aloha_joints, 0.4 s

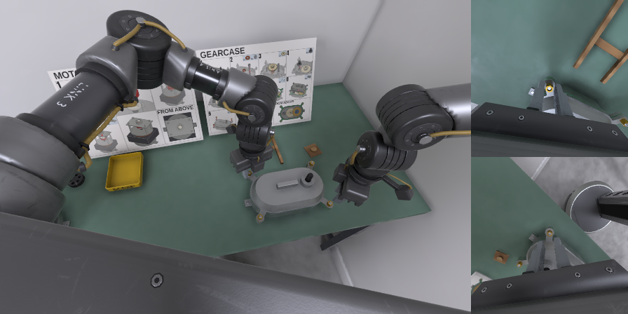R joints 97 31 -115 129 -70 -9 109, 395 -215 133, 1 0 -100, -97 23 -1, 20. L joints 88 3 -111 98 -69 -5 42, 447 32 78, 0 0 -100, 61 -79 0, 19. Torso joints 840. Base. Head 11 57. Camera 119 13 673, 53 10 -84, 19 -98 0
[1.528, 0.051, -1.940, 1.707, -1.203, -0.087, 0.729, 0.18, 1.691, 0.542, -2.010, 2.258, -1.215, -0.159, 1.897, 0.18, 0.840, 0.000, 0.000, 0.000, 0.190, 0.998]

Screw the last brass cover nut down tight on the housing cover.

[1.530, 0.050, -1.941, 1.707, -1.203, -0.085, 0.720, 0.00, 1.691, 0.543, -2.010, 2.257, -1.214, -0.159, 1.896, 0.18, 0.840, 0.000, 0.000, 0.000, 0.189, 0.998]
